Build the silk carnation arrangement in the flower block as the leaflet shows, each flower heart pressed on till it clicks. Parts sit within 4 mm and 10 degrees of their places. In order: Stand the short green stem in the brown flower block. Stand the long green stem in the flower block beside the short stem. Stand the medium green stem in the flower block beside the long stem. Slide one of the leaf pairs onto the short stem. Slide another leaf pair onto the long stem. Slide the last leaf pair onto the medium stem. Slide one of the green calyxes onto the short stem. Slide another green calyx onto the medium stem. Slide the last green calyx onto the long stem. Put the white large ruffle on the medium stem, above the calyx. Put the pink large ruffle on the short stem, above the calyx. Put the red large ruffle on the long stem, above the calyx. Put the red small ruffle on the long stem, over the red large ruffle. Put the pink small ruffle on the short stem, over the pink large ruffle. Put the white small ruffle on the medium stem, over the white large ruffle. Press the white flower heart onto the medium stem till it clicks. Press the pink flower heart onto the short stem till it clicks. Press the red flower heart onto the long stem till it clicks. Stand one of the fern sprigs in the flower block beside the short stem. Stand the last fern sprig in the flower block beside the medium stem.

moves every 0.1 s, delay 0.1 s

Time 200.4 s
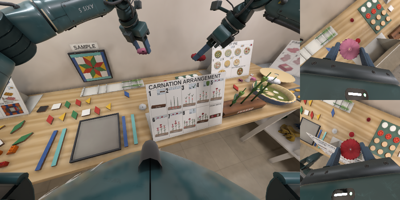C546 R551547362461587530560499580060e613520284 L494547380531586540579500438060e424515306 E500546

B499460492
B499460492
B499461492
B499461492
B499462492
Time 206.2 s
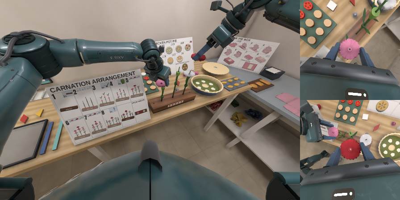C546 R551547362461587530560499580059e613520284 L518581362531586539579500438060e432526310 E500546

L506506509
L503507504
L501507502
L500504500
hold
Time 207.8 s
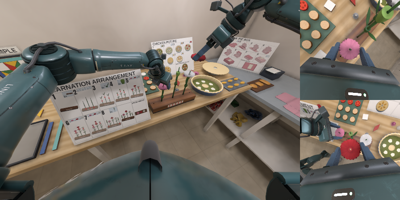C546 R551548362461587530560499580059e613520284 L521590366531586540579500438061e437532312 E500546

hold
hold
hold
hold
hold
R498504501500502500500 L498495498
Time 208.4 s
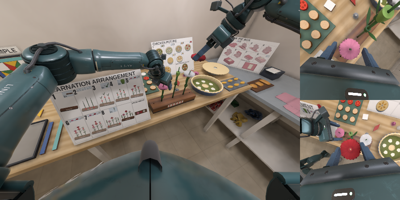C546 R551548362461587530560499580059e613520284 L521591366531586540579500438078e437532312 E500546

R495510502500506500500 L495486494
R490519504500510500500 L492476490500501500500
R487526506500514500500 L490466486500504500500
R487526506500515500500 L489460484500507500497
R490520505500512500500 L489456483500510500500
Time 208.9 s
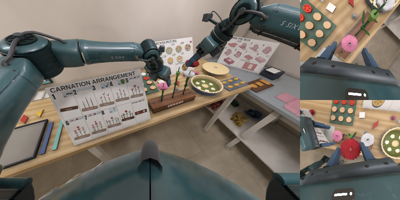C546 R547557364467587536573499569059e613521286 L517578361533586539576500435077e431526310 E500546

R493513503500507500500 L489455483499511500497
L490455484499511500500
L491461486500510500497
L494472489500508500500
L496483494500505500497
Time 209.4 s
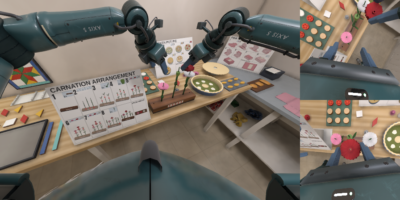C546 R544561365470587539579499562059e611522287 L512556353540586532562500422069e421517306 E500546

hold
hold
hold
hold
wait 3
R495501506
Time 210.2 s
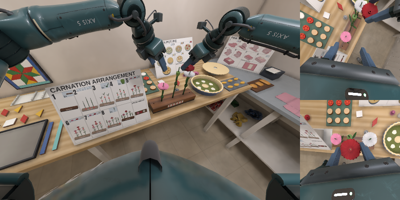C546 R544561365470587539579499562059e611522287 L511553352541586531560500420066e420516305 E500546

R490501513
R486502518
R485502520
R488504515
R493506509
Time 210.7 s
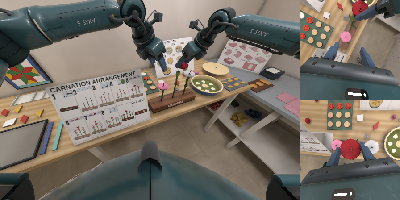C546 R538562373470587539578499562059e605522293 L511553352541586531560500420066e420516305 E500546

R498507504 L501500500
R499507501
R500505500
hold
hold
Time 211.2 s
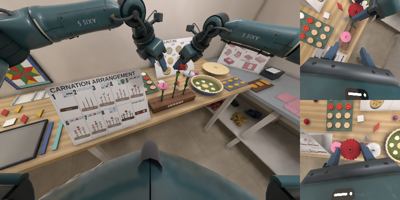C546 R537565375470587539578499562059e602523295 L511553352541586531560500420066e420516305 E500546

hold
R500508500500500500509
R500516500
R500516500
R500510500
R500505500
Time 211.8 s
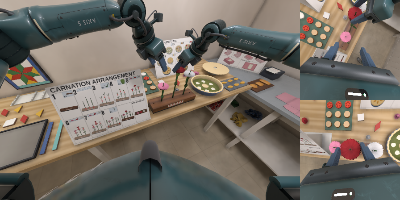C546 R537570375470587539578499562060e603526295 L511553352541586531560500420066e420516305 E500546

hold
hold
hold
R500501500500500500518
hold
hold
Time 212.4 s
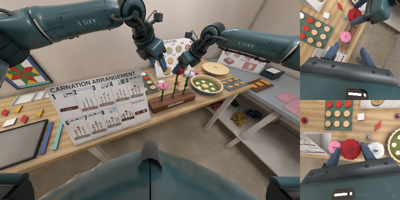C546 R537572375470587539578499562066e603526295 L511553352541586531560500420066e420516305 E500546

hold
R501498499 L498499500
R503491496 L491497504500502500500
R504482492500500500497 L483494509500504500500
R501472487500499500500e506485491 L473490515499506500500
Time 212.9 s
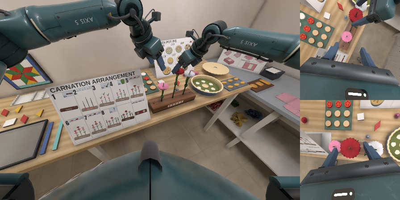C546 R538569374470587539578499562078e604526295 L508552353541586530558500419066e418516305 E500546

R495466483500497500497 L467488518500508501500
R485464480500495500500 L471490516500507500500
R479466480500493500497 L480493512500504500500
R482473485500494500500 L489497506500502500500
R487482490500496500497
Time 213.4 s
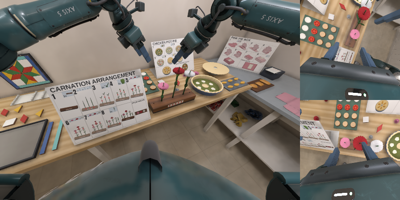C546 R532551364467587537573498568069e605517292 L495547361544586526550501413066e412518303 E500546

R493490495
R498497498
hold
hold
hold
B502499506
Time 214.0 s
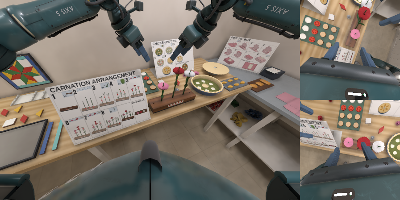C546 R529547362466587537572498570066e603515292 L494547361544586525549500413066e412519303 E500546

B507498516
B512496527
B516495537
B520494547
B524493556
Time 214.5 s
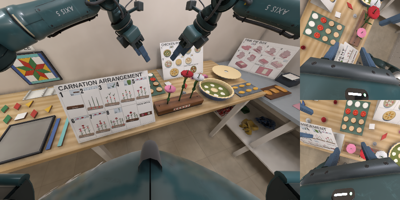C546 R529547362466587537572498570066e604515289 L494547361544586526549501413066e413519303 E500546

B527492563
B529491569
B531491574
B532491576
B533491577
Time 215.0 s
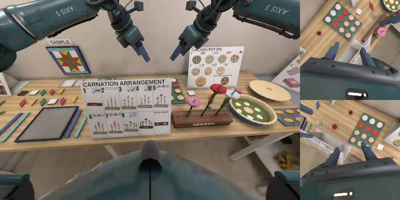C546 R529547362466587537572498570066e605515287 L494547361544586526549501413066e413519304 E500546

B533490577
B532491575
B530491571
B528492566
B525493559
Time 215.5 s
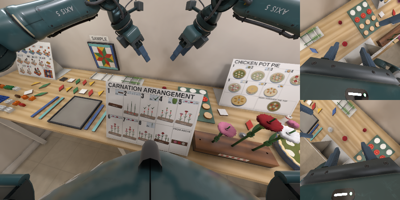C546 R529547362466587536572498570066e604515288 L495547361544586525549500413066e413519303 E500546

B521493551
B517494542
R500500499500500500500 B513496532
R500500499 B509497522
B505498511
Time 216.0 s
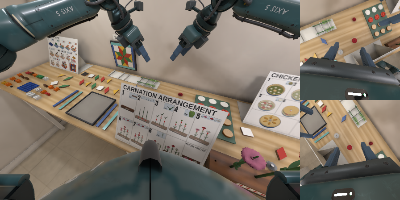C546 R529547362466587536572499570066e604515291 L495547361544586525549500413066e412519303 E500546

hold
hold
hold
hold
hold
hold
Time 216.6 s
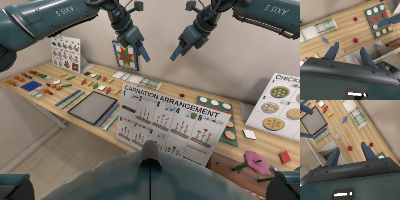C546 R529547362466587536572498570066e603515292 L495547361544586525549500413066e412519303 E500546

hold
L498510504500501500500
L495521509
L491534515500502500500
L489542519500503500500
L488546520500503500500
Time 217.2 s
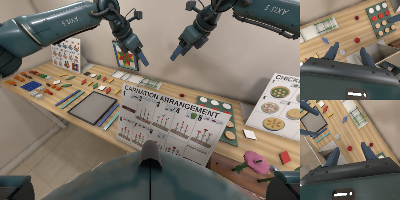C546 R529547362466587536572498570066e603515292 L493555365545586525547501412066e411523304 E500546

L487547519500503500500
L484547514500503500500
L480547509500503500500
L478547502501503500500
L480548496501503500500
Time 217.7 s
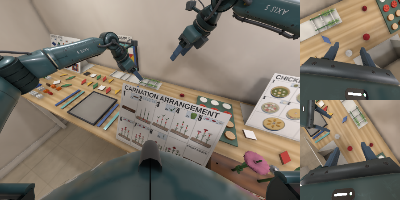C546 R529547362466587536572498570066e603515292 L484581373546586521542500409066e409537305 E500546

L485548488500503500500
L491548482500503500500
L495546480500503500500e489517491
L496544480
L497535483500502500500
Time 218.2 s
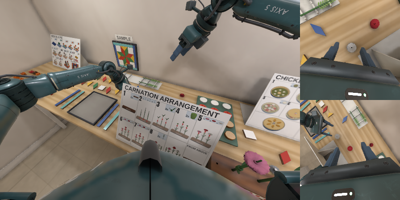C546 R529548362466587536572498570066e603515292 L477607367547586519537501407066e402550300 E500546

L498525488
L499512494
hold
L500500500
hold
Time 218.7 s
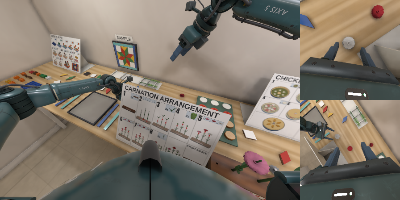C546 R529548362466587536572498570066e603515292 L476619362548586519535501406066e400554297 E500546

L501501501
L503507502
L505513503
L506516504
L507516505
L507515504
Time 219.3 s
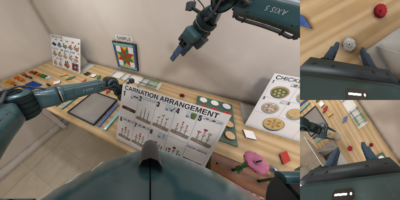C546 R529548362466587536572498570066e603515292 L478624363548586518535501406066e403557299 E500546

L506512503
L505510502
L505509501
L503506501
hold
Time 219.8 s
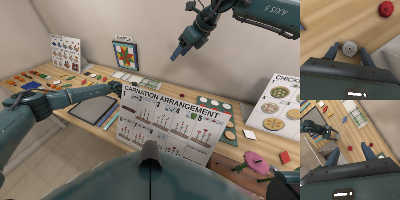C546 R529548362466587536572498570066e603515292 L482630364548586518535501406066e407561300 E500546

hold
L500499500500501500474
hold
L500500500500500500500
hold
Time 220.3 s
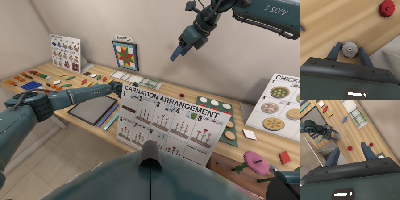C546 R529548362466587536572498570066e603515292 L482631365548586518534501406051e408561300 E500546

hold
hold
L500500500500500500493
L500500500500500500504
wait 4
R500510499500499500500 L499489500
R499521498500497500500 L498476501500499500500
R499533496500495500500 L492464506500496500500
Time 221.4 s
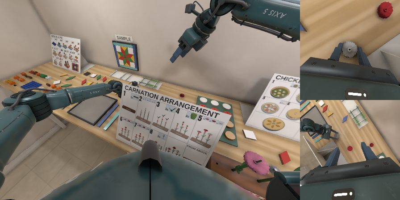C546 R529551362466587536571498571066e604516292 L481627365548586519535501406045e407560300 E500546

R498541495500493500500 L486457509500493500500
R498547495500493500500 L481453512499491500500
R498548495500493500500 L479453514499490500500
R498548494500492500500 L478453513500489500500e487473495
R499548494500492500500 L479452510500489500500
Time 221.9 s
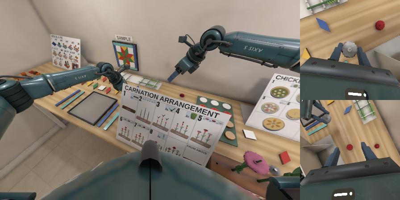C546 R528574359462587531561499579066e607527293 L472603370545586525549500413045e400549299 E500546

R499548494500493500500 L478451507500489500500
R498548495500493500500e499518502 L478452503500489500500
R498548495500493500500 L479451498500489500500
R498547494500493500500 L480451494499489500500
R499547494500493500500 L480452490499489501500e488474487
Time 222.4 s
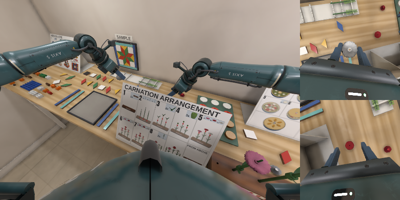C546 R527600356458587525549499587066e607537293 L460575372538586534566500425045e393535294 E500546

R499544495500493500500 L481453487500489501500
R498534496500495500500 L481454485500490500500
R499523497500497500500 L482457485500491500500
R500511499501498500500 L486465487500492500500
R500504499 L490476491499494500500
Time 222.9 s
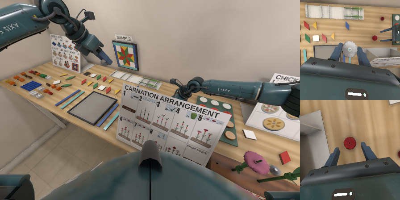C546 R526619354455587520540499592066e605548294 L450551364531586541579501439045e387524286 E500546

R500500500500500500500 L495488496
hold
hold
R500500500 L501500500
hold
hold
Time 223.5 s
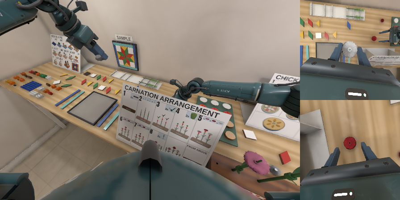C546 R526620354455587520540499592066e605548294 L448546363529586541582500442045e386522285 E500546

hold
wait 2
R497506501
R494513502
R492517502 L500500500
R492517503
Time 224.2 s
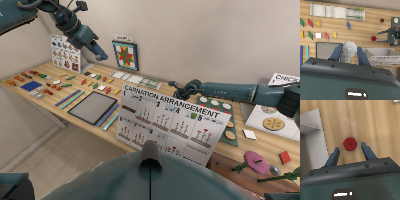C546 R524623354455587520540499592066e604550295 L448546363529586541582500442045e386522285 E500546

R492514503
R493512502
R494510503
R496509502
R497506501
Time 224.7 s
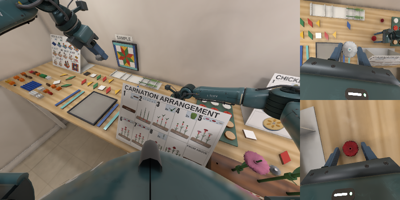C546 R520631356455587520540499592066e599554298 L448546363529586541582500442045e386522285 E500546

hold
hold
R501499500500500500474
hold
hold
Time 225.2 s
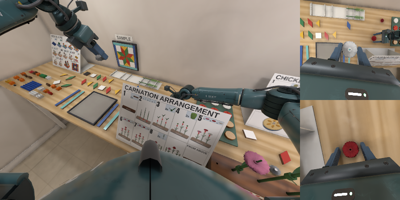C546 R520631356455587520540499592058e598555298 L448546363529586541582500442045e386522285 E500546

hold
hold
hold
hold
R500500500500500500490
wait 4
R500490500500501500500
R500478501500502500500
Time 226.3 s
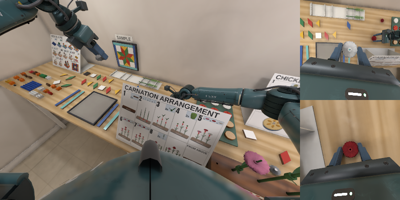C546 R520631355455587520540499592047e598555298 L448546363529586541582500442045e386522285 E500546

R501466501500506500500
R501459501500511500500
R501456502500515500500e508472498
R501455502500516500500e505471499
R501455501500517500500
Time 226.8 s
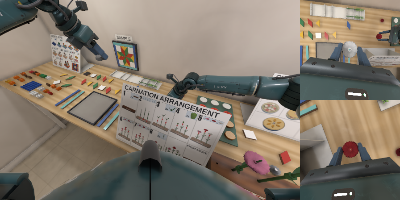C546 R520610357460587529556498583047e602544297 L448546363529586541582500442045e386522285 E500546

R500454499499517500500
R498453496499517500500
R497452492500515500500
R494453486500512500500
R492455482500510500500
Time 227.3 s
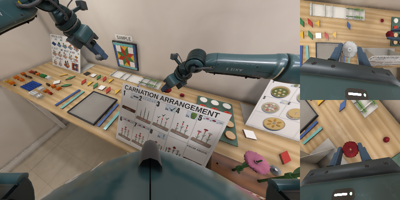C546 R520584354470586541579498562047e603530296 L448546363529586541582500442045e386522285 E500546

R488458477500507500500e495474498
R486461473499505500500e493473498
R485462471499503500500
R485464470500502500500
R485465470
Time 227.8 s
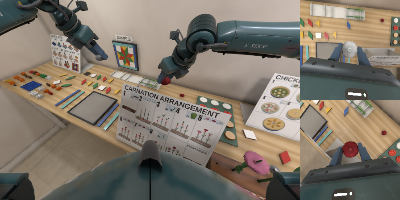C546 R513562340475586544585498552047e601517295 L448546363529586541582500442045e386522285 E500546

R486467471499501500500
R489474477499501500500
R492482485
R496491493
hold
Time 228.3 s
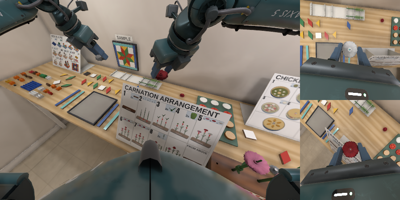C546 R507547328476586544586498551047e596507293 L448546363529586541582500442045e386522285 E500546

R500500500
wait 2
B498498499
B496495498
B492491498
B489487497
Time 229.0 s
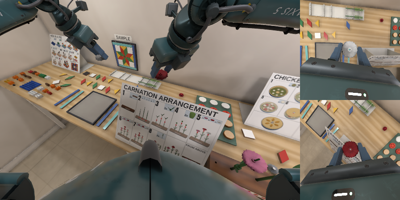C546 R507547328476586544586498551047e596507294 L448546363529586541582500442045e385522285 E500546

B486483495
B484480494
B481477493
B479474493
B477472492
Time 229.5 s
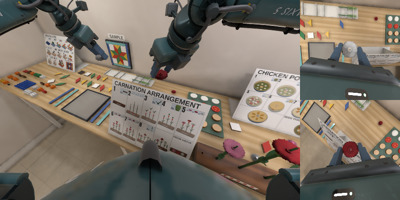C546 R507547328476586544586498551047e595507295 L448546362529586541582500442045e384522285 E500546

B474470491
B472467491
B471465490
B471464490
B470463489
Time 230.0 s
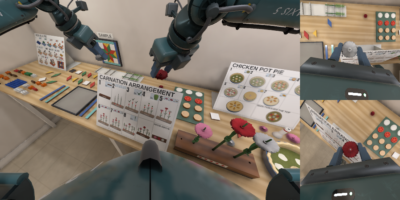C546 R507547328476586544586498551047e594507295 L448546363529586541582500442045e383522286 E500546

B469463489
B468463489
B468462489
B469462489
B470464490
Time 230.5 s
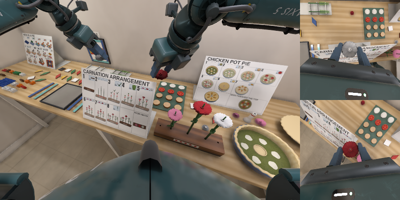C546 R507547328476586544586498551047e594507295 L448546363529586541582500442045e383522286 E500546

B471465490
B472466490
B473468491
B475471492
B478473493
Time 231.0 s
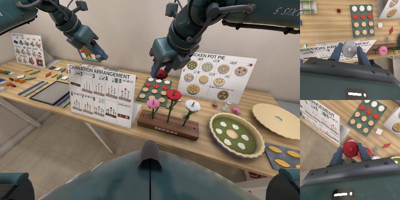C546 R507547328475586544586499551047e594507295 L448546363529586541582500442045e384522286 E500546

B480476493
B483479494
B485482495
B488486496
B491489497
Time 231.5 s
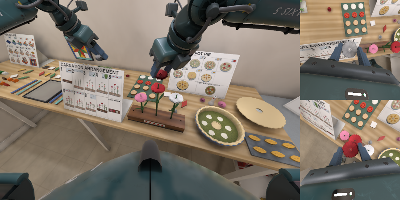C546 R507547328475586544586499551047e595507294 L448546363529586541582500442045e385522285 E500546

B494493498
hold
hold
hold
hold
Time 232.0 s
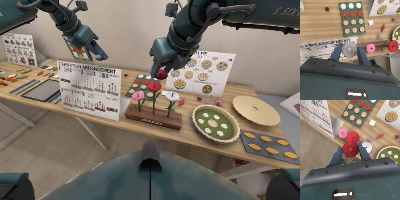C546 R507547328476586544586498551047e596507293 L448546363529586541582500442045e386522285 E500546

hold
hold
hold
R501507502
R502515504
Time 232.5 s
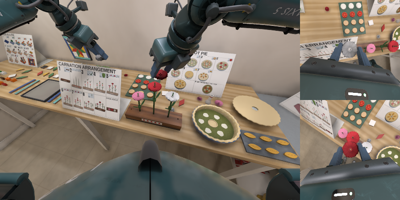C546 R507548328475586544586498551047e596507293 L448546363529586541582500442045e386522285 E500546

R503522506
R503526506
R503523506
R502516504
R501509502
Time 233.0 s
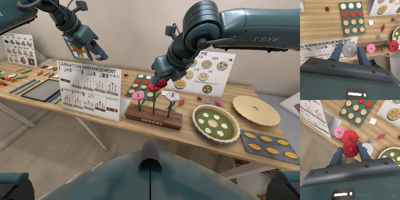C546 R509559331475586544586498551047e598513295 L448546363529586541582500442045e386522285 E500546

hold
hold
hold
R496500506
R492501513
R489503518
